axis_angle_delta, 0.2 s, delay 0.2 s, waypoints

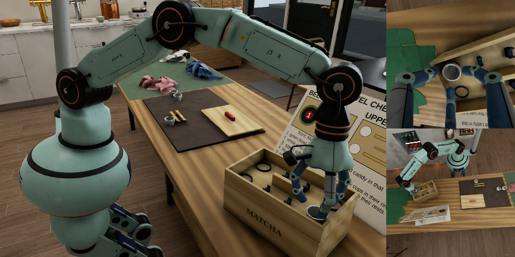R 363 -550 153, -9 -13 -99, 56 82 -16, 51, tips 0 -33 146, 29 17 146, -29 17 146. Base. Camera -55 -878 583, 34 82 -47, 92 -39 -2

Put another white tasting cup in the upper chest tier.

position: -0.1 0.9 1.5; gripper: 7.0; thumb: 0.0 -1.0 0.0; index: 0.8 0.5 0.0; middle: -0.8 0.5 0.0
base: 0.0 0.0 0.0
